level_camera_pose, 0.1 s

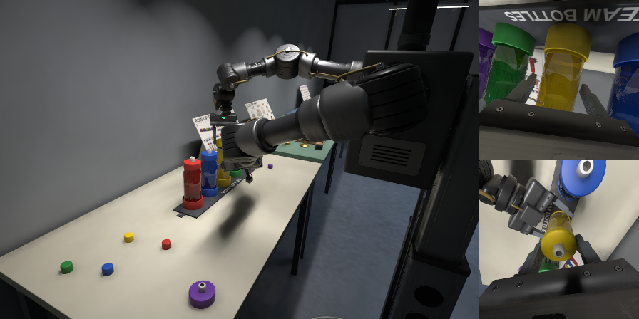R -58 327 1116, 1 100 0, -100 1 -7, 62. L -57 442 1115, -60 43 67, -74 1 -67, 84. Base. Camera 537, 2 34 94, 100 -4 0
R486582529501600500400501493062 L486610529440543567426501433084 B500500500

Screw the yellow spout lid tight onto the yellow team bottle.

R486582529501600500400501493045 L485611530440543568426501433084
